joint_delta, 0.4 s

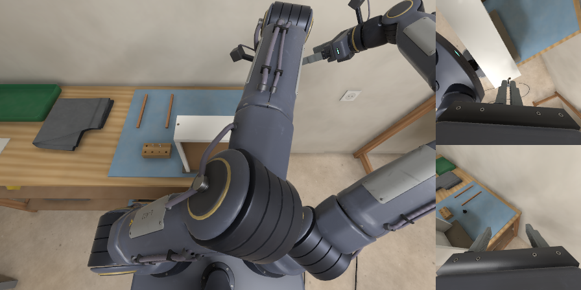R joints 36 28 30 69 8 60 -66, 607 -311 362, 49 53 -70, 73 -69 -1, 75. L joints -86 62 -77 73 40 93 72, 380 -118 345, 0 1 -100, 82 -58 0, 6. Torso joints 569. Base. Head 0 60. Camera 39 -3 746, 50 0 -87, 0 -100 0

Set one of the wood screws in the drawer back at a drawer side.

L499511508497512492510494 B500500500
